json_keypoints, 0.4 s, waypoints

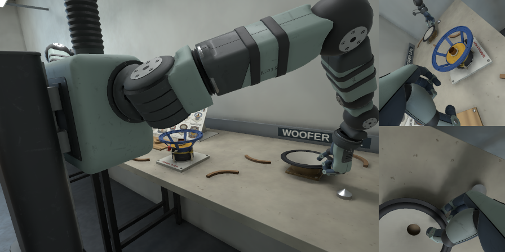R 547 -375 52, 44 74 -50, -25 -44 -86, 13, tips 12 21 104, 13 58 105, 5 37 62, -8 34 56. L 412 288 171, 1 0 -100, -34 94 0, 27, tips 13 -12 91, 13 -66 92, 5 -37 62, -9 -34 55. Base. Camera -172 -507 351, 70 67 -23, 68 -73 -7
{"right": {"points": [493.3, -463.7, 112.6, 550.8, -367.4, 66.8, 542.4, -381.9, 37.9], "thumb": [12.3, 21.2, 104.1], "index": [12.9, 57.7, 105.0], "middle": [5.2, 36.6, 62.2], "ring": [-8.4, 33.8, 55.6]}, "left": {"points": [410.7, 287.8, 291.2, 404.0, 310.3, 171.2, 420.0, 266.1, 171.2], "thumb": [12.7, -12.0, 90.8], "index": [13.1, -66.3, 91.5], "middle": [5.1, -36.9, 61.9], "ring": [-8.6, -33.8, 55.2]}, "base": [0.0, 0.0, 0.000]}

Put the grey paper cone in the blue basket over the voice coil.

{"right": {"points": [492.4, -467.2, 111.9, 550.0, -370.6, 67.0, 541.7, -384.8, 38.0], "thumb": [12.3, 22.2, 104.1], "index": [12.8, 58.0, 105.0], "middle": [5.2, 36.6, 61.9], "ring": [-8.5, 33.8, 55.3]}, "left": {"points": [410.9, 287.7, 291.2, 404.2, 310.2, 171.2, 420.3, 265.7, 171.2], "thumb": [12.6, -12.0, 90.9], "index": [13.2, -66.1, 91.5], "middle": [5.1, -36.9, 61.7], "ring": [-8.6, -33.4, 55.0]}}
